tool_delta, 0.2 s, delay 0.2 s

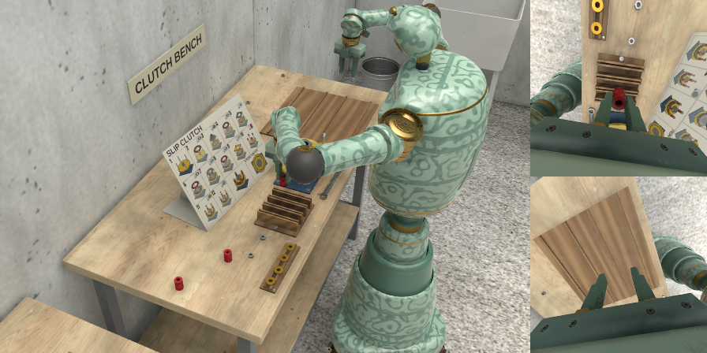R 317 1057 1946, 0 100 0, 81 0 -58, 43. L 52 1100 1347, -1 100 0, -87 0 49, 22. Base. Camera 1273, 0 63 78, 100 1 0

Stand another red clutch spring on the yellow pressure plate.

R500500500500500500500 L405497469500499525478
